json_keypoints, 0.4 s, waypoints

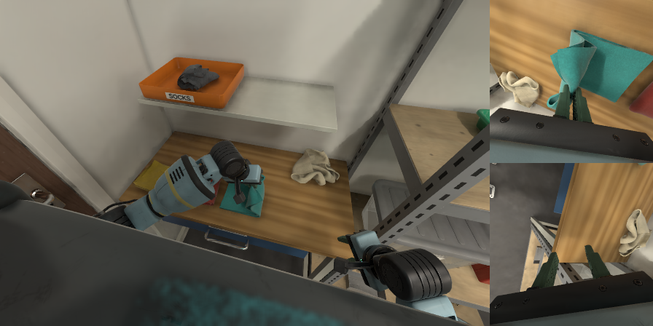R 339 -198 895, 47 14 -87, 73 50 47, 48. L 484 100 899, 36 -26 -90, 2 96 -27, 7. Base. Head 15 47. Camera 85 21 1443, 66 18 -73, 26 -97 0
{"right": {"points": [283.3, -214.7, 999.5, 314.5, -215.2, 878.7, 363.9, -181.2, 910.5]}, "left": {"points": [440.7, 131.2, 1006.3, 483.7, 112.6, 895.0, 483.3, 86.8, 902.4]}, "base": [0.0, 0.0, 0.000], "head": [0.261, 0.822]}

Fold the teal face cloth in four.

{"right": {"points": [283.4, -214.6, 999.4, 314.5, -215.1, 878.6, 364.0, -181.2, 910.3]}, "left": {"points": [443.6, 176.4, 986.2, 484.0, 144.8, 877.0, 483.6, 121.6, 886.5]}, "base": [0.0, 0.4, 0.000]}
